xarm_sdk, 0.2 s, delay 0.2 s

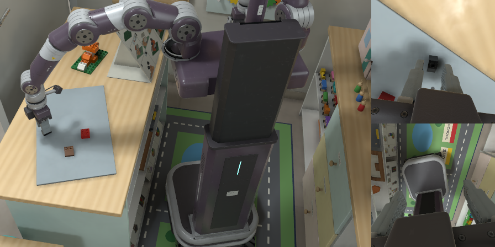R 328 -119 959, 0 0 -100, 0 -100 0, 94. L 36 688 828, 0 0 -100, 89 45 0, 31. Base. Camera -1070 445 2065, 64 -17 -75, -18 -98 6
right.set_servo_cartesian([328.2, -119.4, 958.5, 179.9, 0.1, 0.0])
right.set_gripper_position(850)
left.set_servo_cartesian([35.8, 687.6, 828.3, 179.9, -0.1, 116.5])
left.set_gripper_position(283)
base.move(0.0, 0.0, 0.0)

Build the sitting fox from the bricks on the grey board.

right.set_servo_cartesian([328.2, -119.3, 958.5, 179.9, 0.1, 0.0])
left.set_servo_cartesian([35.5, 686.7, 817.7, 179.9, -0.1, 117.0])
